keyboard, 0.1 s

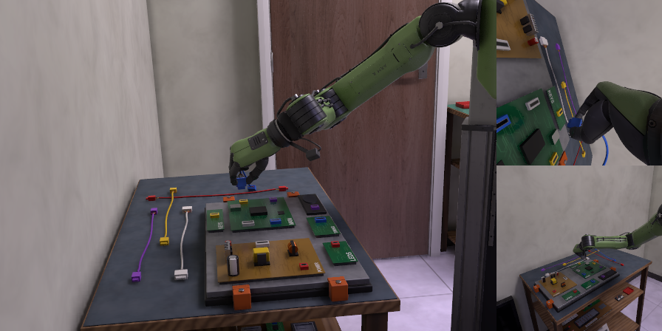R -36 365 1183, -28 79 55, -92 -7 -37, 9, tips 16 28 124, 16 60 126, 7 45 62, -10 43 56. Base. Camera 1271, -1 27 96, 100 5 0

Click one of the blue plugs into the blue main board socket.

> w1 x9 B -8 0 1.0
